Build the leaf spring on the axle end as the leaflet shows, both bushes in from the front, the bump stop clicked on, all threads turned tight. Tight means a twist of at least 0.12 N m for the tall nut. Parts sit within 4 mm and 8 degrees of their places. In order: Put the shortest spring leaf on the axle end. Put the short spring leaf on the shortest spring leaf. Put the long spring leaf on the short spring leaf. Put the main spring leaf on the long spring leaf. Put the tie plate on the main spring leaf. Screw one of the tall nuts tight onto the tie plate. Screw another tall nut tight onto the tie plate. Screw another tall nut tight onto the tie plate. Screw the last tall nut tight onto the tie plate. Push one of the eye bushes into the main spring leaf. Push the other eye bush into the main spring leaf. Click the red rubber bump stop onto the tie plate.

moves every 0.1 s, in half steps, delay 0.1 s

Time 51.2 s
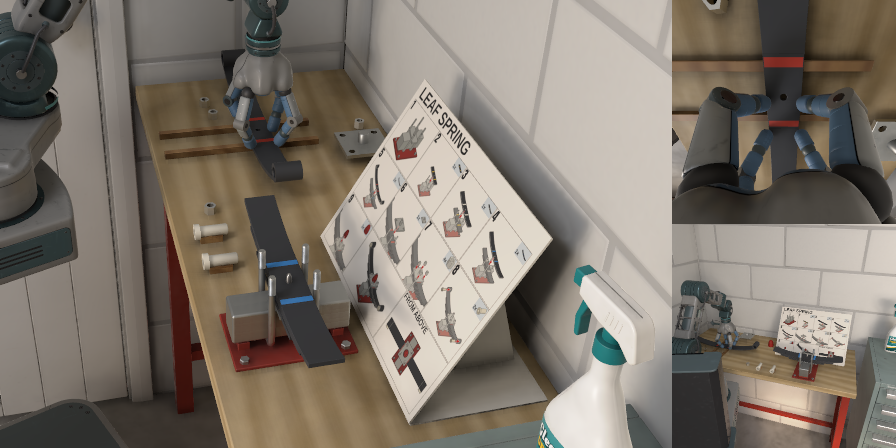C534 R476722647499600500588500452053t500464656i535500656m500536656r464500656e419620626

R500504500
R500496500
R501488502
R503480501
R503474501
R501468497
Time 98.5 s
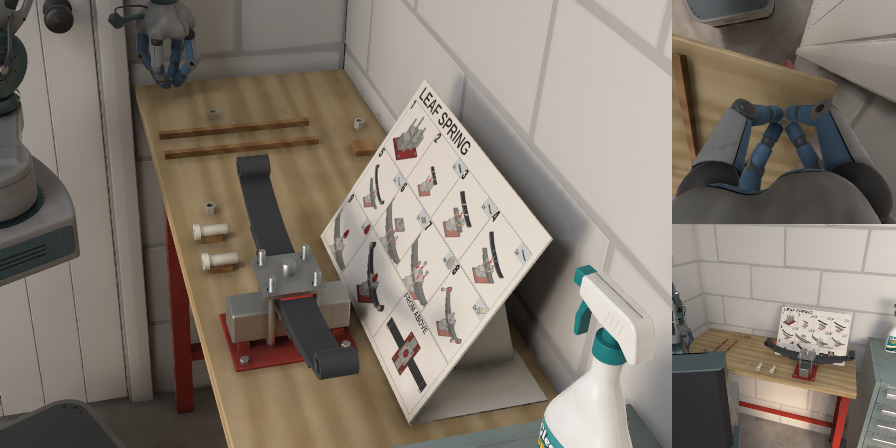C534 R429717689501600501522498597012t500485656i515500657m500517657r484500657e390619639

R522446416523494475500
R526448405528492468500
R528450395522490467500
R531452388513490467500
R534456386501490477500
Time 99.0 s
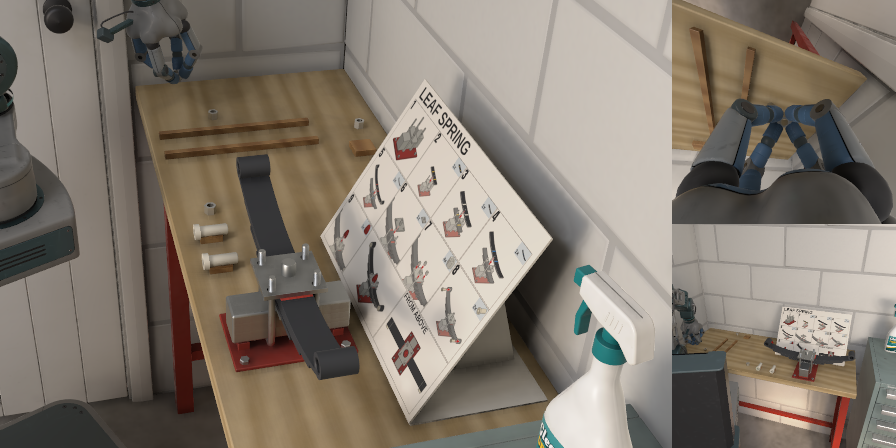C534 R436703666524594522511474596012t500485656i515500657m500517657r484500657e372609615

R534456386488490486500
R538458384483490494500
R535458383482490496500
R534462389481490499500
R531464397480490502500e509496520
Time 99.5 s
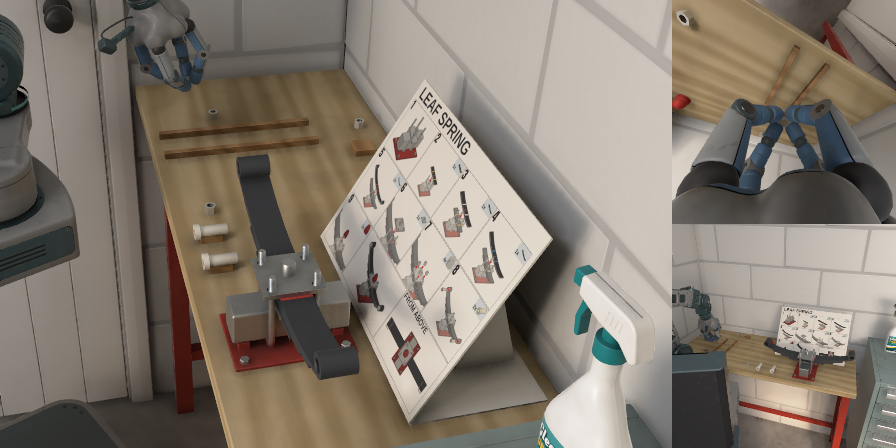C534 R445691635533593517499483598012t500485656i515500657m500517657r484500657e357610608

R532466394479488507500
R533466384477488513500
R539468382479488512500
R539472379483486510500
R537476375483486507500
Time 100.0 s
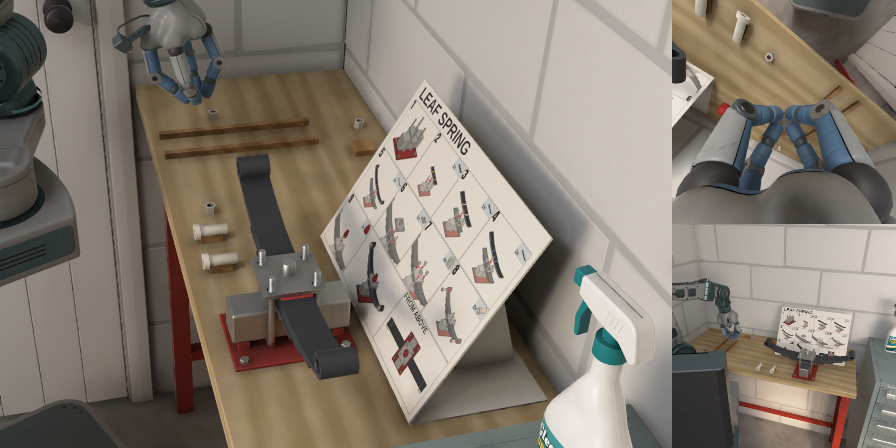C534 R452684609526597504489498599012t500485656i515500657m500517657r484500657e365609614

R538482377483486503500
R541488378482486496500
R541492378482488492500
R541500382480488489500
R543504386477490488500
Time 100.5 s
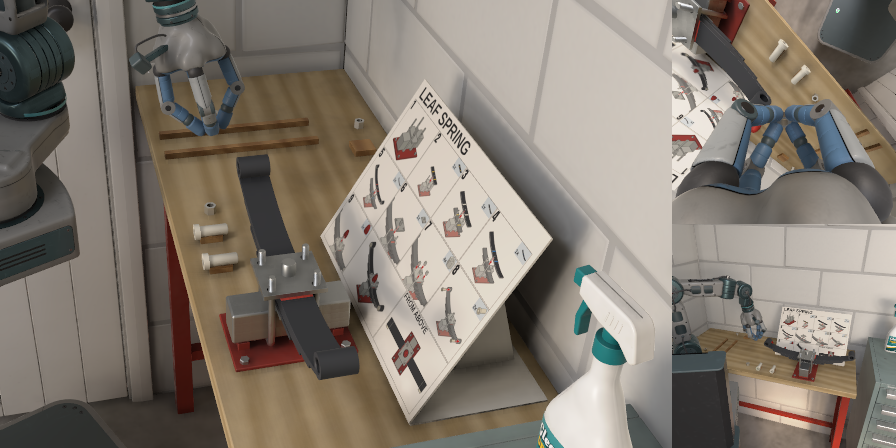C534 R463679573526596492476515596012t500485656i515500657m500517657r484500657e382608614

R543508390481490495500
R546512391487490505500
R551518388498490522500
R551520388509490532500
R549524396517492534500
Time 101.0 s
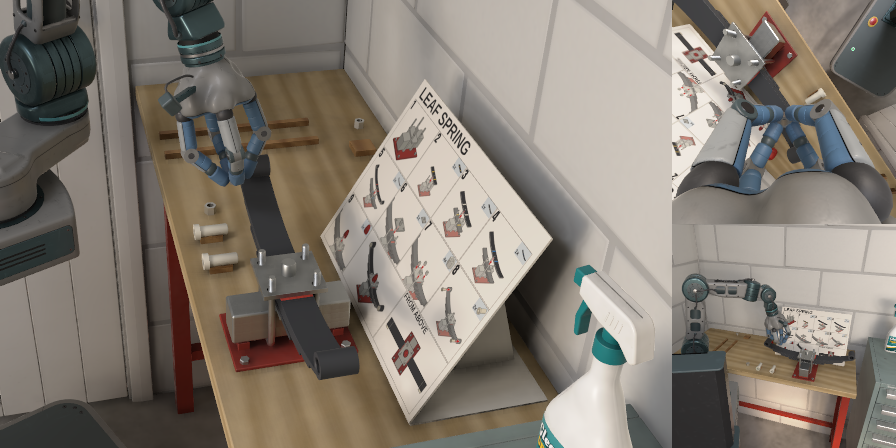C534 R475682543521597486465521591012t500485656i515500657m500517657r484500657e403609602

R541524410517494530500
R532524431514494520500e589538413
R526522448510496513500e561534438
R517522465506498506500e537528456
R512522477501498502500e523516475
